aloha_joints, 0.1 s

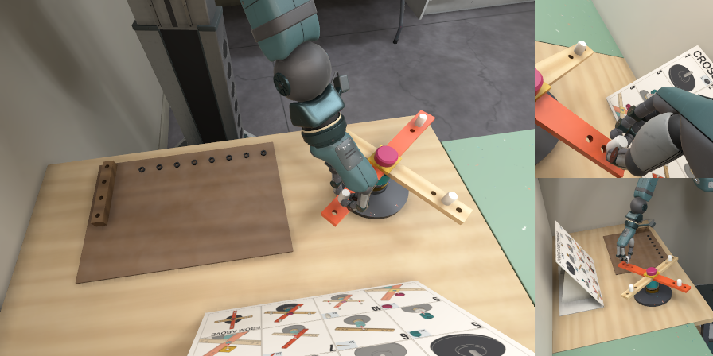R joints -45 64 80 -1 0, 524 489 145, 0 0 -100, 71 71 0, 10, tips 15 34 124, 24 58 126, 6 58 125. Torso joints 820. Base. Camera 774 392 605, -51 -9 -86, -9 99 -5
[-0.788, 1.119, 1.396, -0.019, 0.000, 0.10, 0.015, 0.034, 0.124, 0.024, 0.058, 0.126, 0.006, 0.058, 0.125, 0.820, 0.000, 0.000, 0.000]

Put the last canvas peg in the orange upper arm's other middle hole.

[-0.788, 1.120, 1.403, -0.037, 0.011, 0.00, 0.017, 0.046, 0.120, 0.023, 0.051, 0.124, 0.006, 0.053, 0.122, 0.820, 0.000, 0.000, 0.000]
